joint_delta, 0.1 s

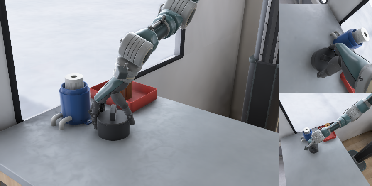R joints 27 14 -22 61 -2 -79 80, 581 -227 851, -10 21 -97, 42 -88 -23, 90, tips 15 -5 125, 21 101 125, 4 99 125, -13 93 121, -28 94 107. Torso joints 904. Base. Camera 1201 313 1298, -74 -54 -40, -60 80 2

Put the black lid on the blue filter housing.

R493515497540518489456485t501537501i499474502m500484500r500500500l500500500 B500500500
